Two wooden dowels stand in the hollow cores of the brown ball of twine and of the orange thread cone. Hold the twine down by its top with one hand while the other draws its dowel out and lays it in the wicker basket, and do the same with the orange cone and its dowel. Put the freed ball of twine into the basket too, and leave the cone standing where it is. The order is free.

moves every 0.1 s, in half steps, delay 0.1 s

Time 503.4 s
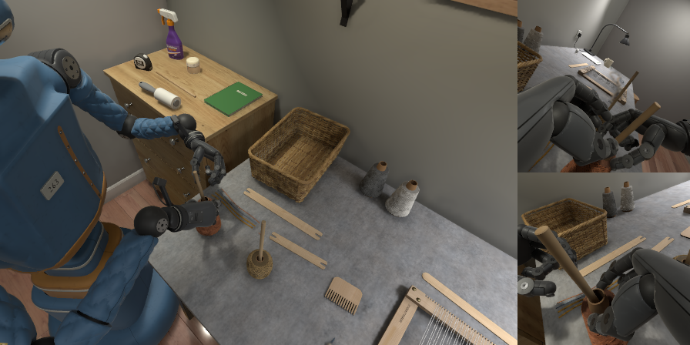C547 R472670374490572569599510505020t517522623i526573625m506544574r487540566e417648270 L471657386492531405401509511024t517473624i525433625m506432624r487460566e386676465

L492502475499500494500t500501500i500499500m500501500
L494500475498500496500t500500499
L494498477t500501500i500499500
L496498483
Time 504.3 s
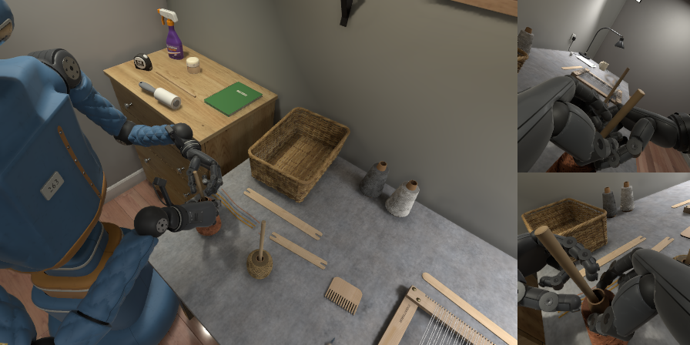C547 R472670374490572569599510505020t517522623i526573625m506544574r487540566e417648270 L470658379493531405401512511024t517474624i525433625m506433624r487460567e385677460

Lt500495500i499505500
Lt500495500i499506500m500505500
Lt500496500i499506500m500505500
Lt500496500i499506500m500505500
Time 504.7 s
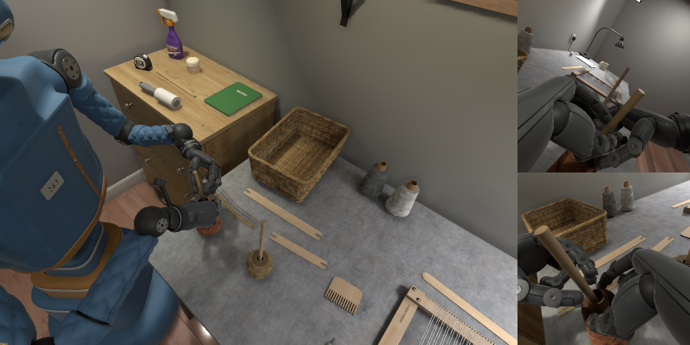C547 R472670374490572569599510505020t517522623i526573625m506544574r487540566e417648270 L470658378493531405401512511009t517467624i525441625m506440625r487460567e385677460

Lt500496500i499506500m500505500
Lt500499500i499507500m500505500
Lt500497499i500503499m500501499
Lt501495498r500500498
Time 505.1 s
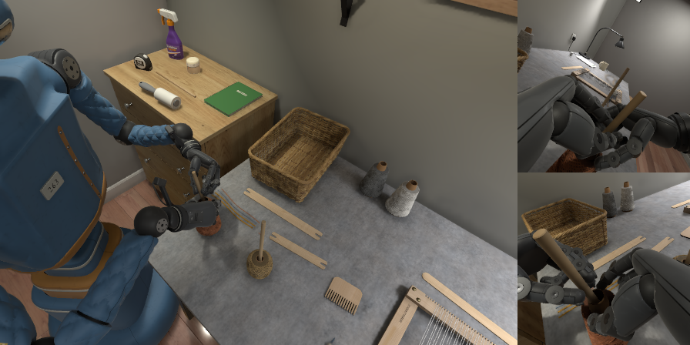C547 R472670374490572569599510505020t517522623i526573625m506544574r487540566e417648270 L470658378493531405401512511007t516467624i524445626m506443625r487460567e385677460

Lr500500497
Lr500500497
L498494500i500503499m500501500r500500497
L496488500
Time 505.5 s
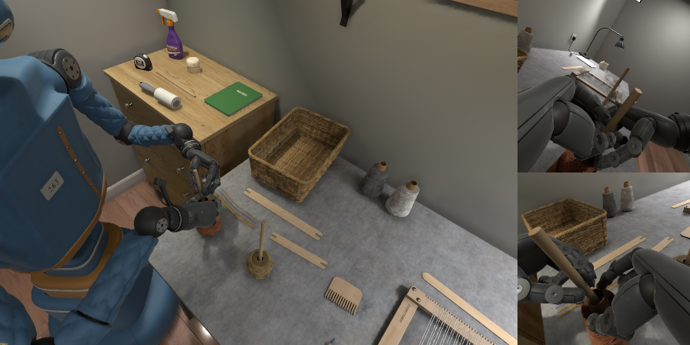C547 R472670374490572569599510505020t517522623i526573625m506544574r487540566e417648270 L470658378493531405401512511006t517465623i524443625m506442624r487460563e385677460

L496480502
L494464503
L492446503
L492432503e525494492
